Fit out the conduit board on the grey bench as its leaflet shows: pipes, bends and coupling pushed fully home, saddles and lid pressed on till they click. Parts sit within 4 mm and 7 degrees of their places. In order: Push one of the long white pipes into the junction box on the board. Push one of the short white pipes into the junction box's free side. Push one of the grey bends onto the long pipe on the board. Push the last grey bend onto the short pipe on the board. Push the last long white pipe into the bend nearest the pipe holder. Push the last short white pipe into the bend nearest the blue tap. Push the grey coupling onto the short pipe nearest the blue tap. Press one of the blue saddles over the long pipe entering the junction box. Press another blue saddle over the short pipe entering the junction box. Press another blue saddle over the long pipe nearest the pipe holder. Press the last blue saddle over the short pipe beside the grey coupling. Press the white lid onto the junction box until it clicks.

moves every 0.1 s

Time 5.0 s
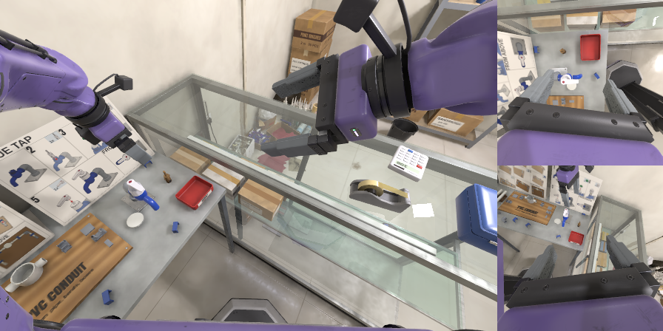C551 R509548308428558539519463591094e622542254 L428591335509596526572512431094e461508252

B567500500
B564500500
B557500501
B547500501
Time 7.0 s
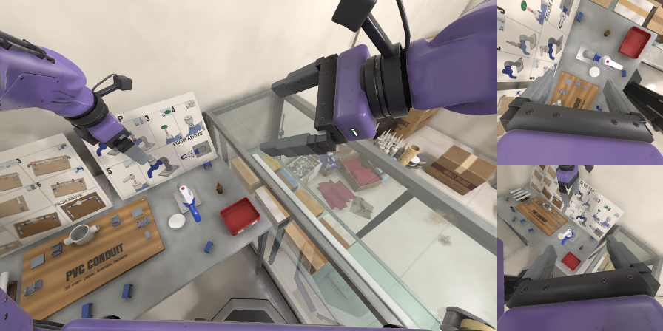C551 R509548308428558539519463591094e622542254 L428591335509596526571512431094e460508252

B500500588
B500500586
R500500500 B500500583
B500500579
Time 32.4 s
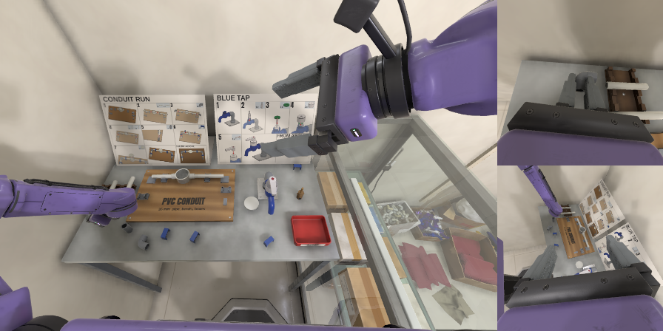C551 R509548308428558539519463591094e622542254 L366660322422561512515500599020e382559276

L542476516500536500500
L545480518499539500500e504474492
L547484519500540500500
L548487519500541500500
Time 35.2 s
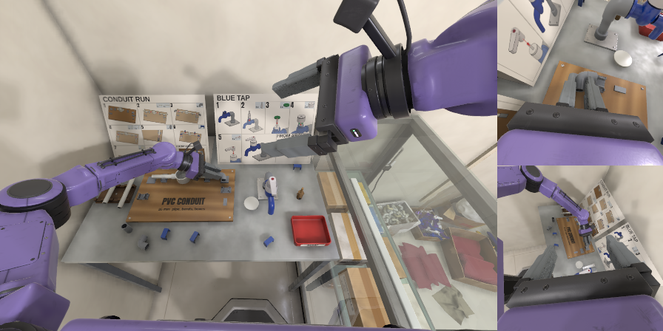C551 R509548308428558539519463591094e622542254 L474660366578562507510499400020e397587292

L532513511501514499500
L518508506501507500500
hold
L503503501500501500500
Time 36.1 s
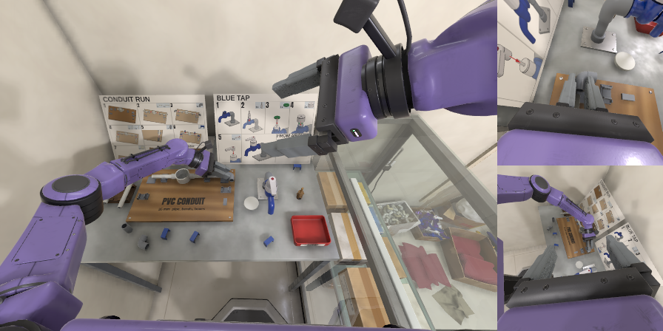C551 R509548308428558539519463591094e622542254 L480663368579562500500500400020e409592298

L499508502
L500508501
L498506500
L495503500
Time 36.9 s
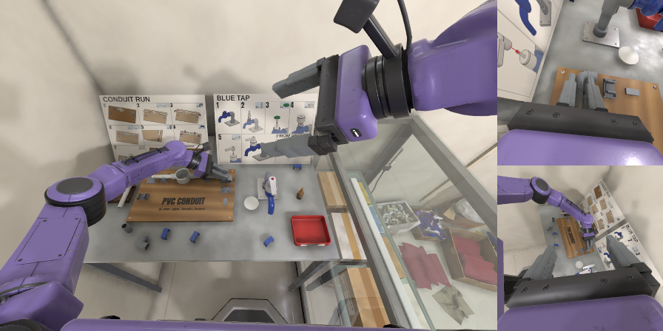C551 R509548308428558539519463591094e622542254 L477666369579562500500500400020e409594298

L488499500
L490499500
L492500500
hold
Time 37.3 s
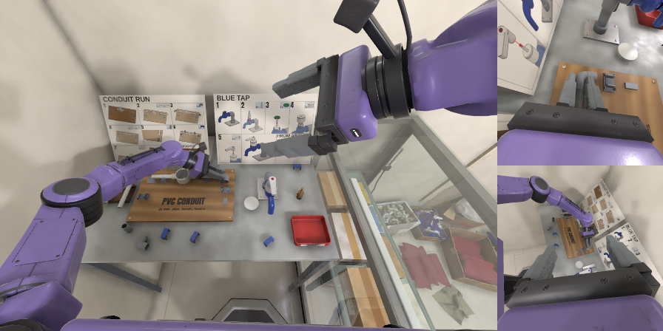C551 R509548308428558539519463591094e622542254 L474665369579562500500500400020e408594297

L497500500500500501500
L497500500
hold
hold
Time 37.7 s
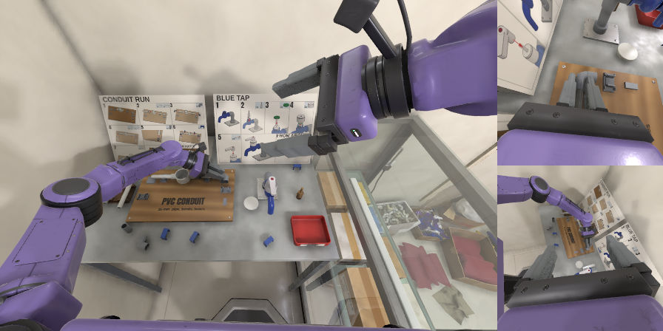C551 R509548308428558539519463591094e622542254 L474665369579562500500500400020e408594297

L496500500500500500514
hold
hold
L501500500
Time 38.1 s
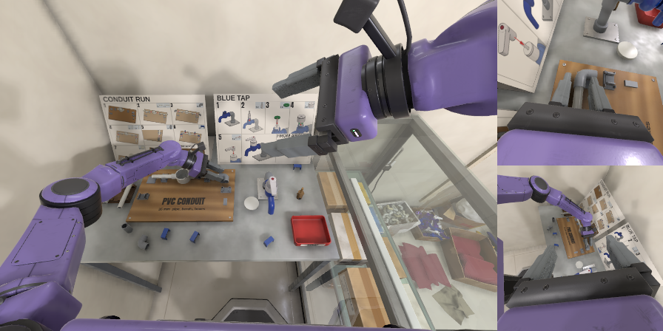C551 R509548308428558539519463591094e622542254 L473665369579562500500500400034e408594297

L502495500
L502487500
L499480498500496501500e482488494
L495478495500490501500
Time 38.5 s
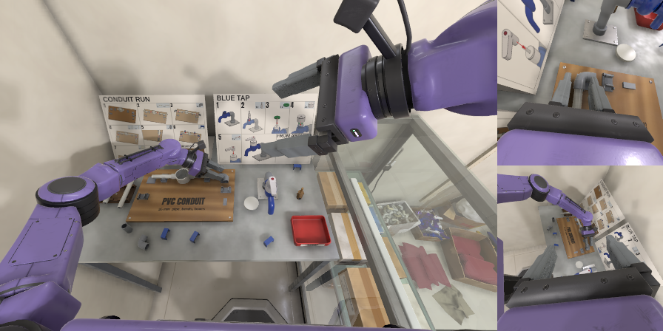C551 R509548308428558539519463591094e622542254 L473663369578562500501500400034e406592297

L490481489500481501500
L484484482500472502500
L480488475500465502500
L478491471500461502500
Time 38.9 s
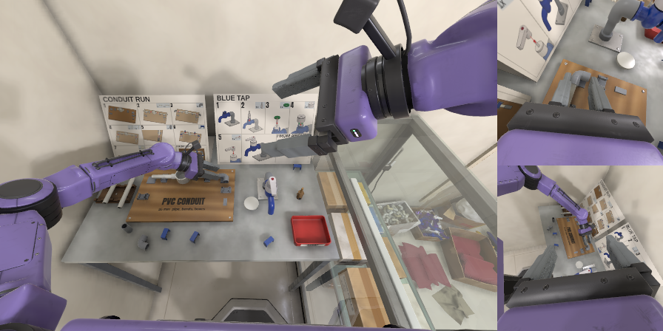C551 R509548308428558539519463591094e622542254 L469658365574564519525500403034e392584289

L478493469500460501500
L480494467499460499500
L479495467499459499500
L475496467499458499500
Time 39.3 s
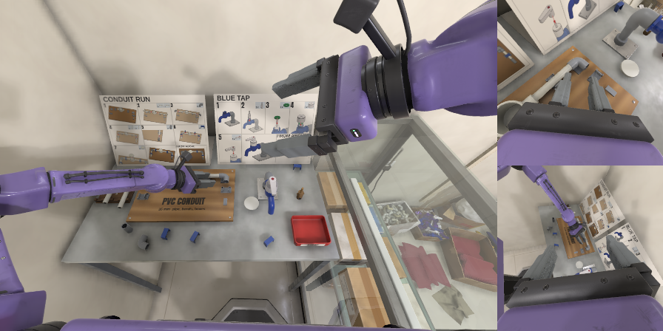C551 R509548308428558539519463591094e622542254 L464656355560565547562500421034e386567283

L470498468499458501500
L467499469500457502500
L466500468499457502503
L468501467499457502500
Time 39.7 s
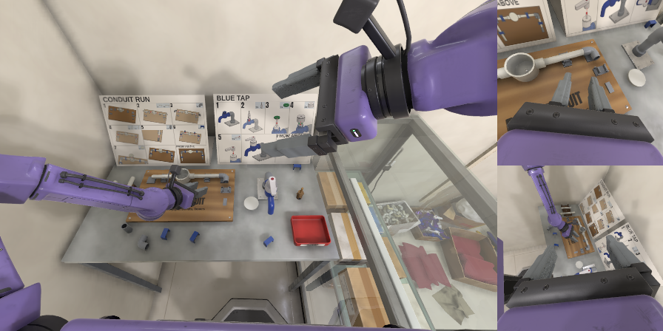C551 R509548308428558539519463591094e622542254 L455655346535564568589499455037e393551286

L469502465499458502500e526489515
L471503464499458502500
L471503463500458502500
L472503463500458502500
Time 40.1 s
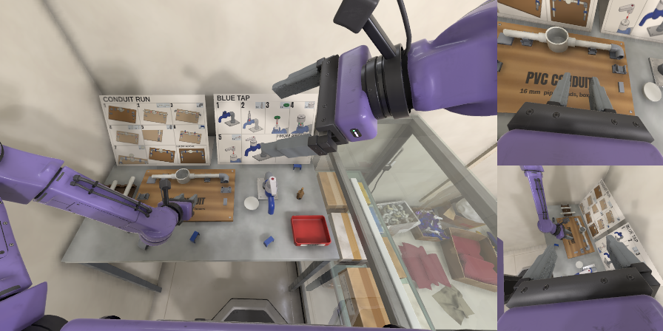C551 R509548308428558539519463591094e622542254 L446655335503565576600499498037e400548289

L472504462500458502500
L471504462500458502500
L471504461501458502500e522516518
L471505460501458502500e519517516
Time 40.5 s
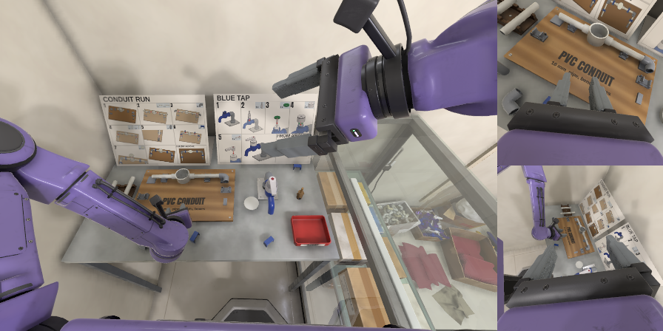C551 R509548308428558539519463591094e622542254 L437656324469565570591499540037e406552295

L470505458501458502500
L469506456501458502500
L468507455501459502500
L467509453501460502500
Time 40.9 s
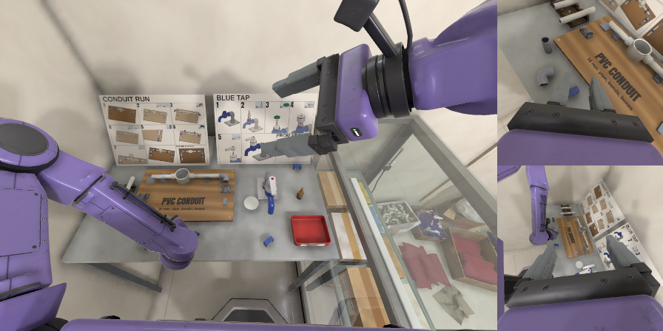C551 R509548308428558539519463591094e622542254 L427657311442563551566499575037e408557297

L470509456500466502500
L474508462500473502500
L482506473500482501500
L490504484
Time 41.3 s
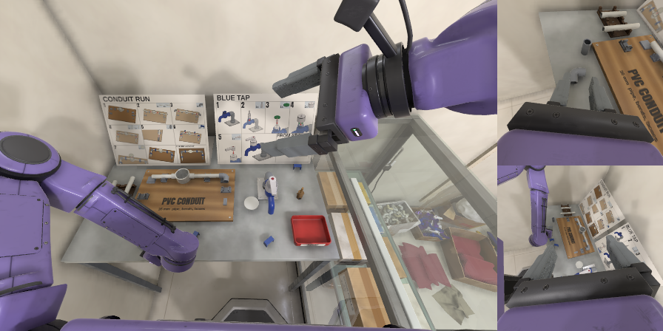C551 R509548308428558539519463591094e622542254 L419659299428562531539500592037e405563297

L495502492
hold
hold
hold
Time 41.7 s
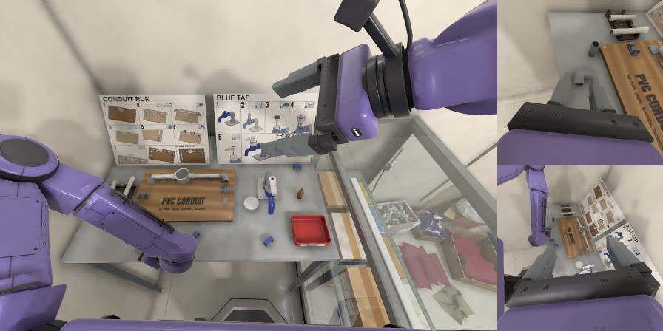C551 R509548308428558539519463591094e622542254 L417660297426562528535500594037e403564296

L492506503500497500500
L485512506499495500500
L482520507499494500500
L484524506499494500500
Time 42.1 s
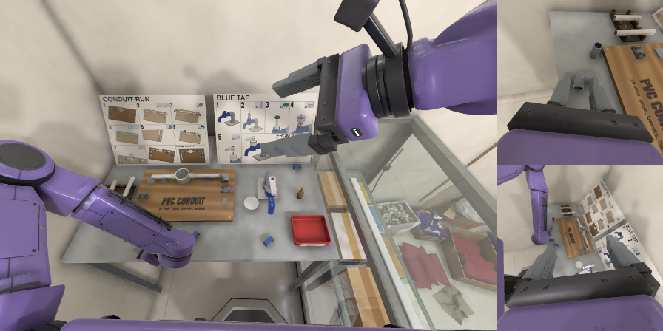C551 R509548308428558539519463591094e622542254 L414664298425562524531500595037e401566295

L489523504
L494519502
L497512501
L499507500
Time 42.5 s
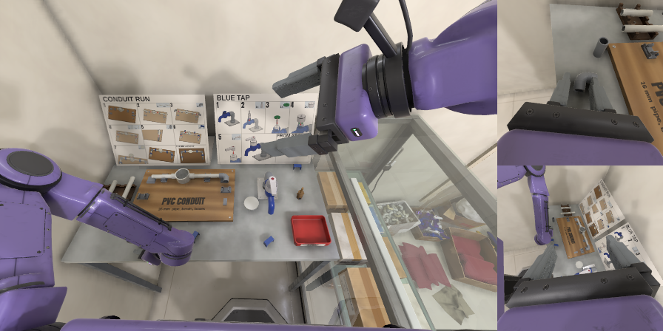C551 R509548308428558539519463591094e622542254 L411669299424562522528501596037e400570295

hold
L500501500500500500472
hold
hold
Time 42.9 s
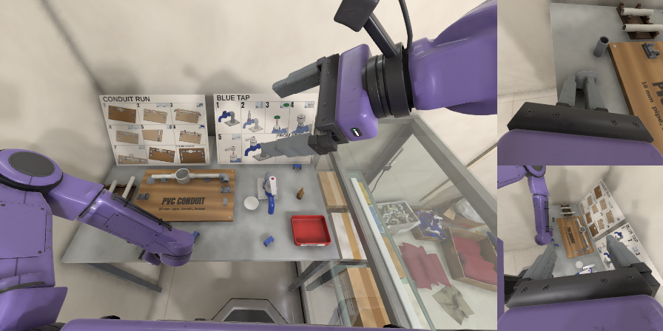C551 R509548308428558539519463591094e622542254 L411670299424561522528501596020e400571296

hold
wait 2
L500493500
L500485501500501500500
L498477507500505500500
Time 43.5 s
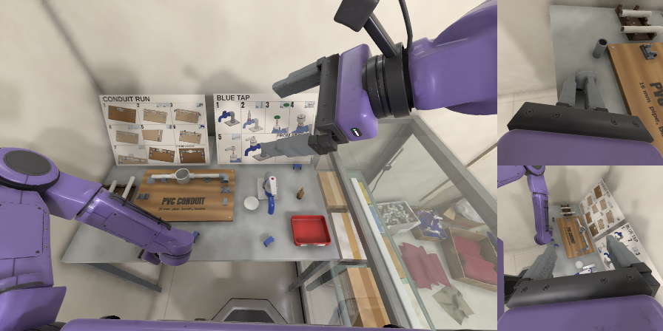C551 R509548308428558539519463591094e622542254 L412667299425562522529501596020e400570295

L495473515500510500500
L490474530500519500500
L486478543501527500500e486464482
L483484553501533500500e483465478
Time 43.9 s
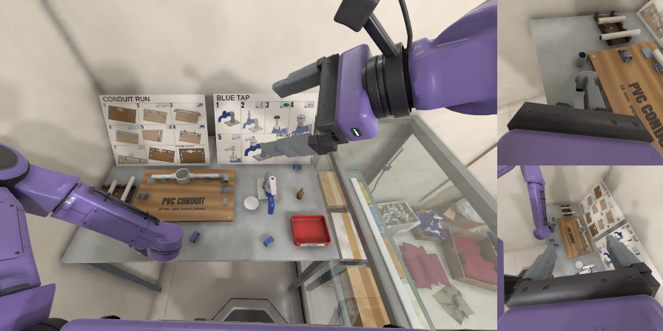C551 R509548308428558539519463591094e622542254 L408660308430562536547500588020e396561291

L482488558501537500500
L481492561500538500500
L481494562500539500500
L480497564500539500500
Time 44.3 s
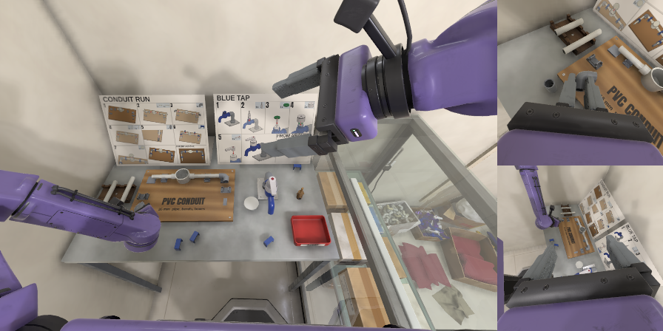C551 R509548308428558539519463591094e622542254 L403658327450562560577500564020e390553283

L479499565501539500500e474495466
L479502567501539500500
L478505568500539500500
L478508566500536500500
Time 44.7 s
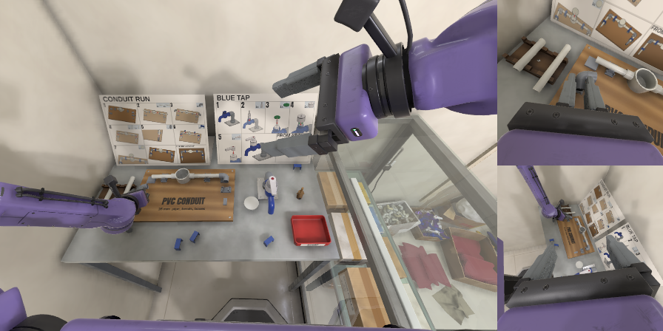C551 R509548308428558539519463591094e622542254 L397658348477561576596500529020e382552274

L478511561499532500500
L481512549500524500500
L485510536500517500500
L490507521
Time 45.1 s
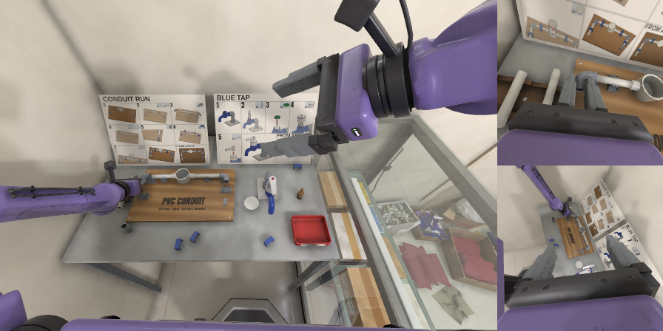C551 R510548308428558539519463591094e622542254 L392661363497562579600500503020e378560271

hold
L498501504
hold
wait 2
L500501500500501500500
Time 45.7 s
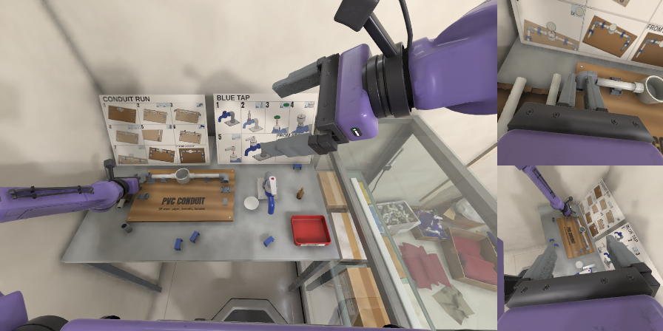C551 R509548308428558539519463591094e622542254 L391662365499562579600500501020e377563271

L501502500500502501500
L501505500
L501508500
L500509500
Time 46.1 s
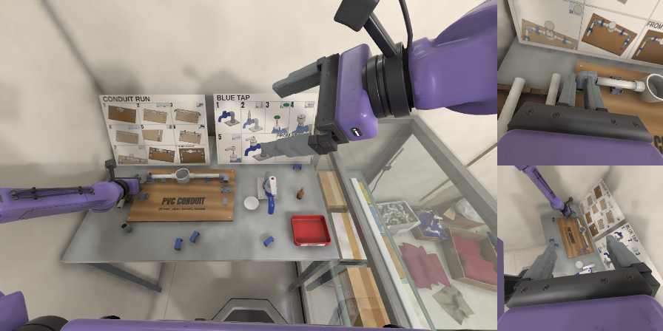C551 R509548308428558539519463591094e622542254 L391663365500562579600501500020e377564271

L500508500
L502505500
L505502500
L508501499
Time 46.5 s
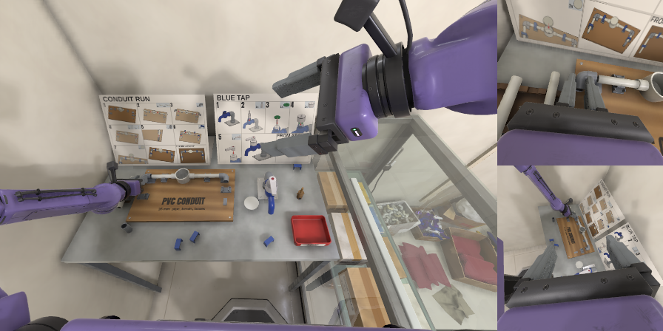C551 R509548308428558539519463591094e622542254 L392665365500562579600501499020e377565271

L511500499e506494508
L512501499
L513500500
L512500501
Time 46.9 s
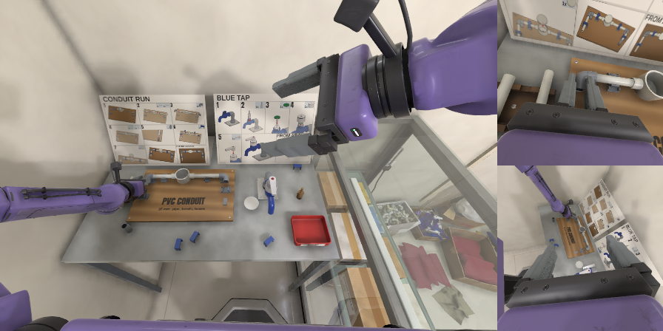C551 R509548308428558539519463591094e622542254 L395665365500561579600501499020e379564274

L511500500
hold
hold
hold
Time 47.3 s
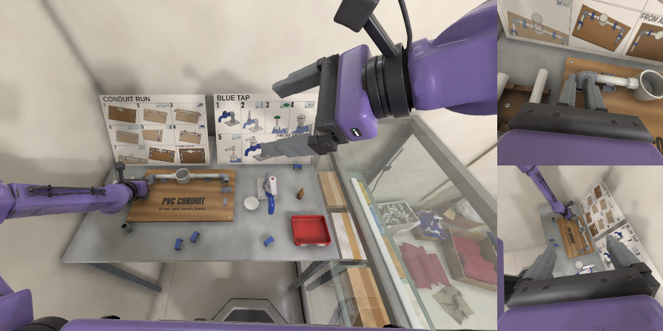C551 R509548308428558539519463591094e622542254 L397665365499561579600501500020e380563275

hold
hold
L502500500500501500514
hold
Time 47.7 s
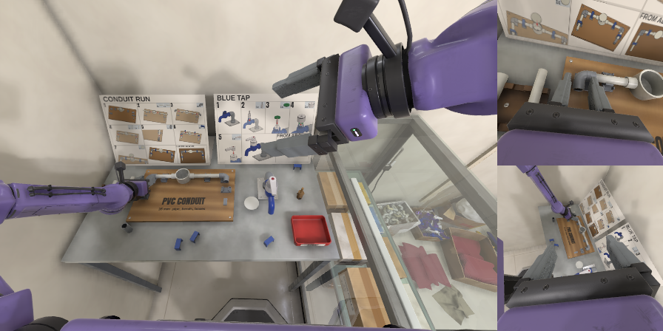C551 R509548308428558539519463591094e622542254 L398665365500561579600501499034e380563275

hold
hold
L500499500
L500492500
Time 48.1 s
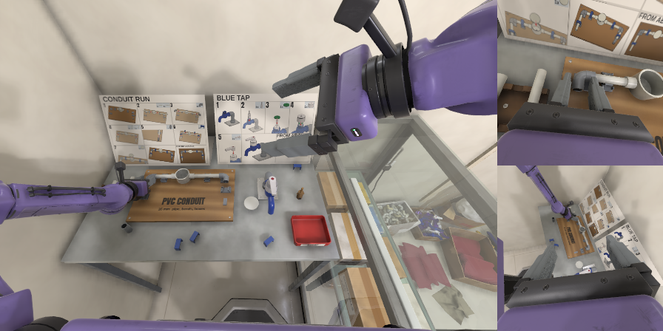C551 R509548308428558539519463591094e622542254 L398665365500561579600501499034e380564275

L499483499499500500497
L495475492497499501500
L489471482494500503500
L478476465490499505500
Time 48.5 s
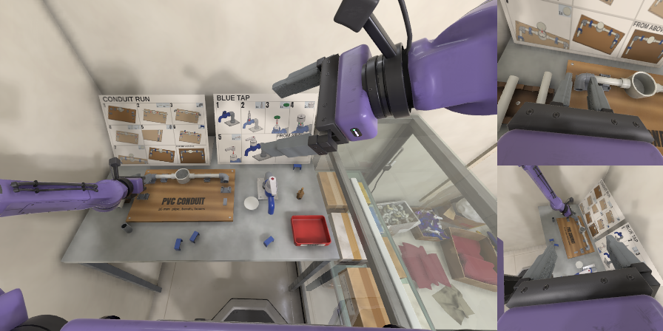C551 R509548308428558539519463591094e622542254 L396658362499564577600502499031e380558273

L467484450486499508492
L460496440484498509500e510456484
L459505439484498509500
L465511449487498507500
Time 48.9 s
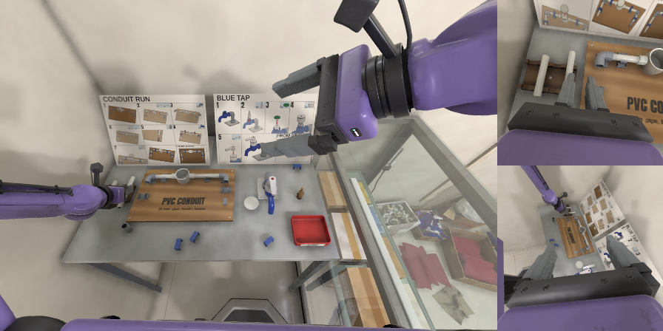C551 R509548308428558539519463591094e622542254 L385657345493574566599510499023e381545267

L474513462491498505500
L484510476
L492506487497499502500
hold
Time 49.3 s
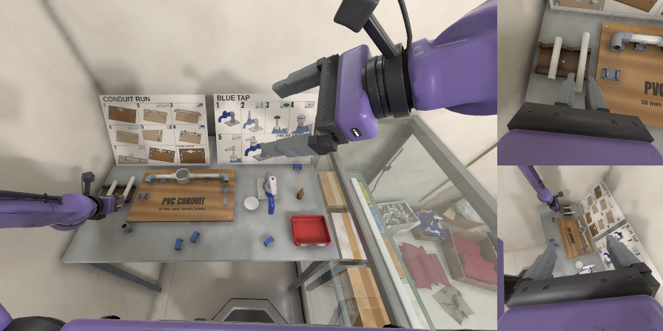C551 R509548308428558539519463591094e622542254 L380660338489578562599514500023e381543265

hold
hold
hold
L499507503
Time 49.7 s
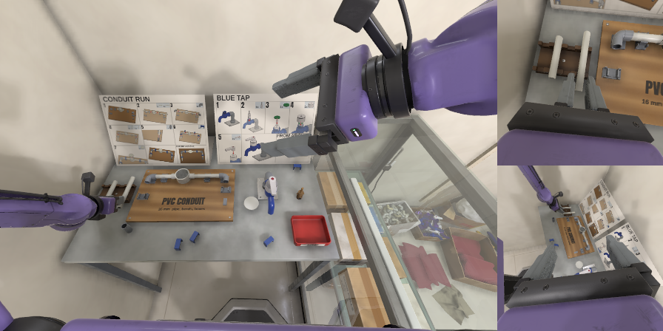C551 R509548308428558539519463591094e622542254 L380660337489578561599514500023e382542265

L498513506
L498518507
L499519506
L499517503
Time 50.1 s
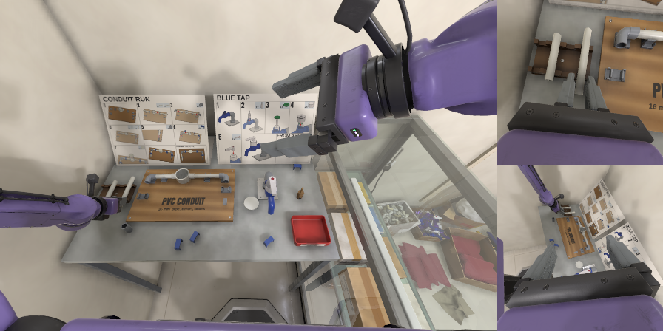C551 R509548308428558539519463591094e622542254 L380665339489578561599514500023e381546267

L499514501
L500509500
hold
hold
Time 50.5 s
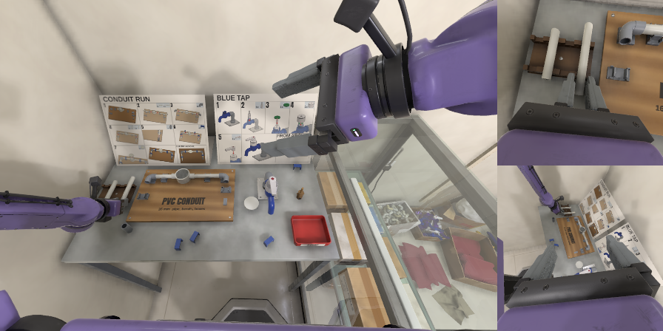C551 R509548308428558539519463591094e622542254 L379668339489578561599514500023e380550268

L500501500500500500484
hold
hold
L500500500
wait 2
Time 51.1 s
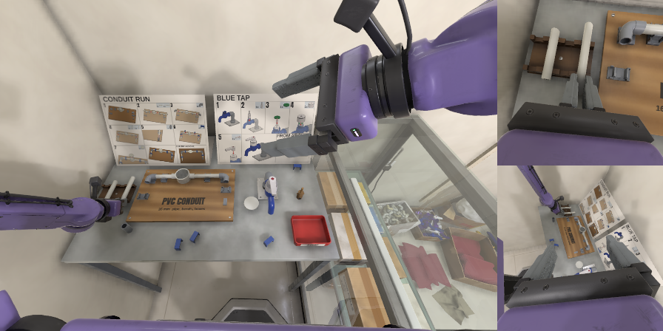C551 R509548308428558539519463591094e622542254 L379668339489578561599514500014e380550268

L500491500
L501482500
L509472496500500498500
L519468491500500495500
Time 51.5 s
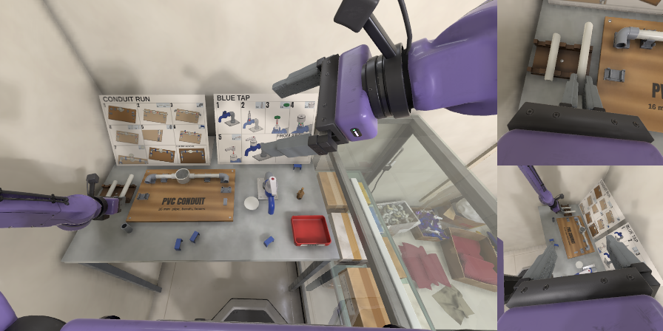C551 R509548308428558539519463591094e622542254 L381663339489578561599513500014e381546267

L535476483500500491500e504477484
L547488477500500489500
L546503477500500489500
L537511482500500492500
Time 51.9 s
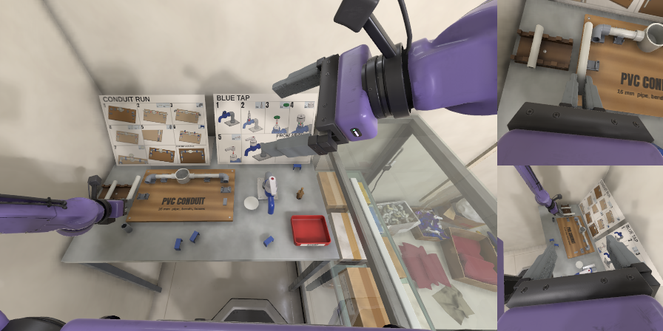C551 R509548308428558539519463591094e622542254 L393659333497579561600503501014e381541263

L522511490
L512507495
hold
hold
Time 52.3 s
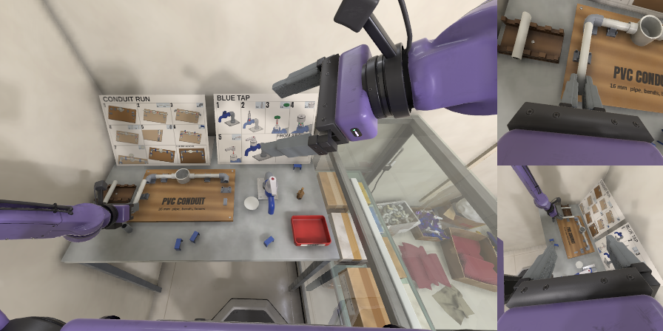C551 R509548308428558539519463591094e622542254 L397661331500579561600500500014e380543262

hold
L500500500
hold
L499505500
L500509499500500499500
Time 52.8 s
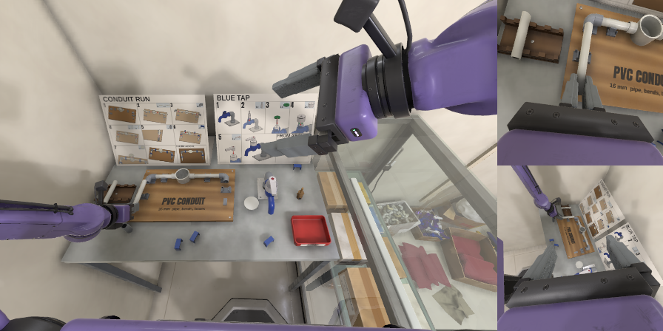C551 R509548308428558539519463591094e622542254 L397662331500579561600500500014e380544262

L500512499
L500512499
L500510500
L500508500
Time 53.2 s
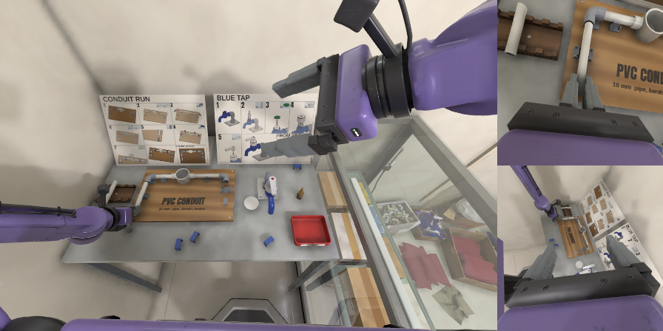C551 R509548308428558539519463591094e622542254 L397666331500579561600499500014e378547263

L500505502
L500502505
L500501507
L501500510
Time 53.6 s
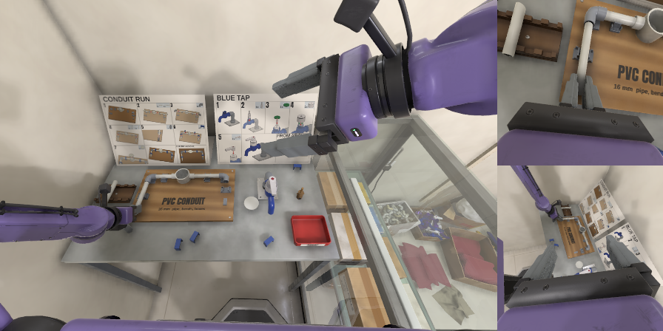C551 R509548308428558539519463591094e622542254 L397666332500579561600499500014e378549264

L501500512
L501500512
L500500511
L500500509
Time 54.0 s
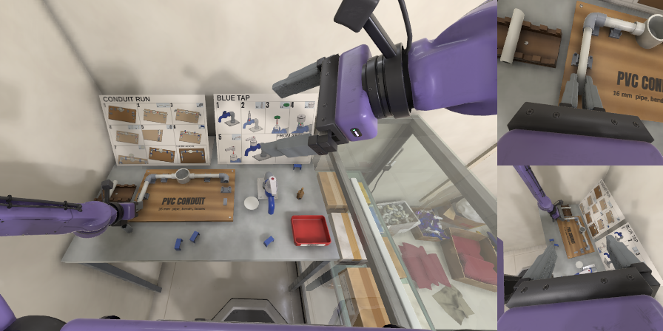C551 R509548308428558539519463591094e622542254 L397666335500579561600499501014e379549266

hold
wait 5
L501500500
hold
hold
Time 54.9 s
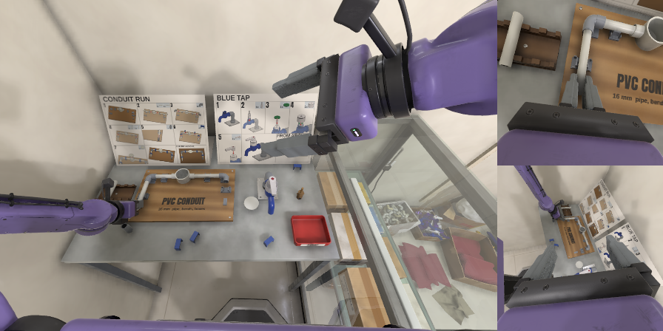C551 R509548308428558539519463591094e622542254 L397666337500579561600499501014e379549267

L501500500500500500513
hold
hold
hold
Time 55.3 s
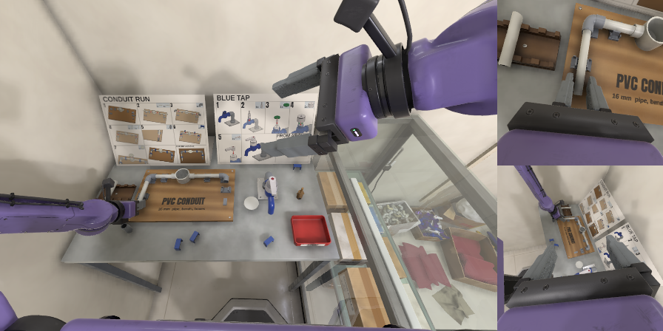C551 R509548308428558539519463591094e622542254 L397666337500579561600499501027e379549267

L500499500
L500492500
L498483500
L490474500500500502500
L478471501500500503496
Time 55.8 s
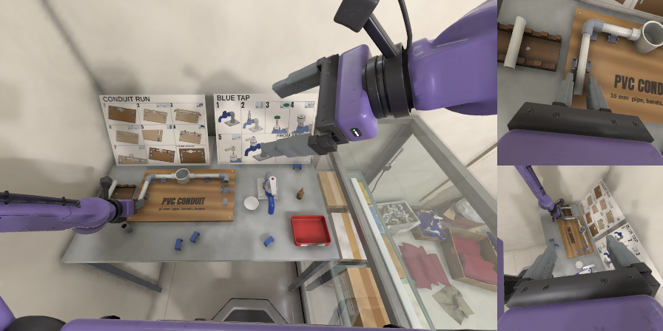C551 R509548308428558539519463591094e622542254 L397663337500579561600500501027e380546265

L458475502500500506500
L439483504500500508500
L427495504500500509500e491503484
L425504504500500509500e487514487
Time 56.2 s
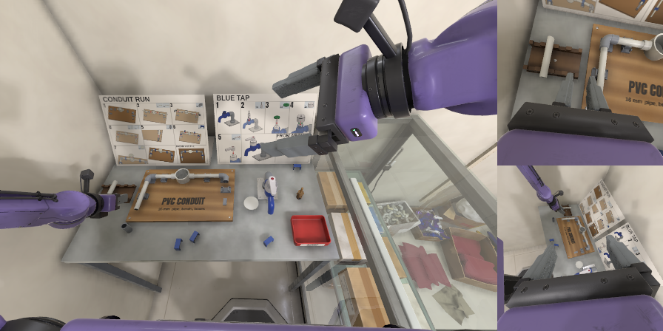C551 R509548308428558539519463591094e622542254 L382656338495579561600507500027e379542260

L438510503500500507500e486519490
L453512502500500506500e488519493
L473509501e492514496
L486505500e496508498
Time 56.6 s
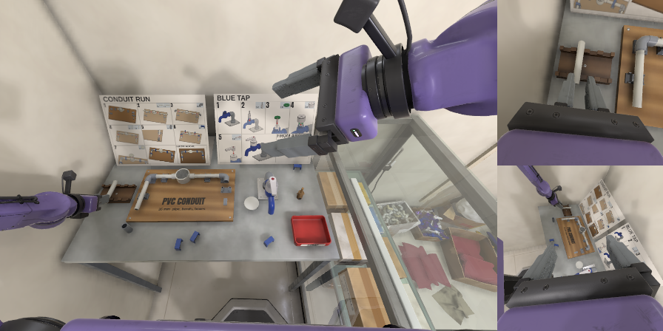C551 R510548308428558539519463591094e622542254 L365660338490578561599513500023e376547257

Le499503500
hold
hold
hold
